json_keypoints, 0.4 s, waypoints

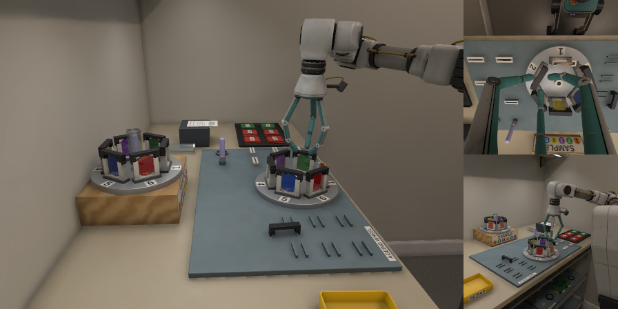R 463 -248 107, 1 -2 -100, 47 88 -2, 35, tips 0 -24 200, 21 12 199, -21 12 200. Base. Camera 679 570 414, -2 -93 -37, -100 2 0
{"arm": {"points": [462.0, -245.4, 227.2, 449.6, -272.6, 107.8, 475.7, -223.9, 106.7], "thumb": [0.0, -24.0, 199.6], "index": [20.6, 12.1, 199.3], "middle": [-20.9, 12.1, 199.5]}, "base": [0.0, 0.0, 0.000]}

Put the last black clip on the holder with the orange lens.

{"arm": {"points": [463.1, -242.0, 329.7, 450.6, -269.2, 210.3, 476.4, -220.4, 209.3], "thumb": [0.0, -24.4, 199.5], "index": [21.0, 12.2, 199.3], "middle": [-21.2, 12.2, 199.6]}, "base": [0.0, -0.1, 0.000]}
